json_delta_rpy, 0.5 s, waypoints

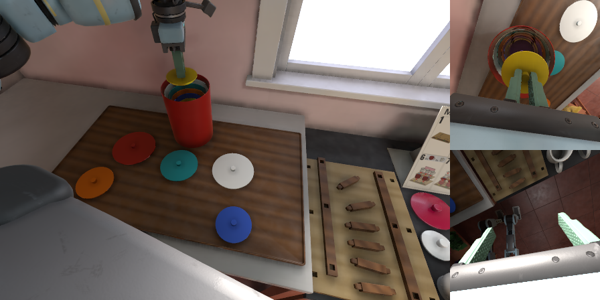R 328 -302 316, 0 0 -100, 1 -100 0, 110. L 603 336 254, -1 0 -100, -86 -50 1, 14. Base. Head 24 52. Camera 200 30 545, 56 25 -79, 41 -91 0

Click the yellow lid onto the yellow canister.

{"right": {"position": {"x": -0.3, "y": 0.1, "z": 0.2}}, "left": {"position": {"x": 9.1, "y": -0.7, "z": -19.0}, "rotation": {"roll": 0.2, "pitch": -0.4, "yaw": 0.0}, "grip": 0.09}, "head": {"pan": 0.0, "tilt": -0.1}}
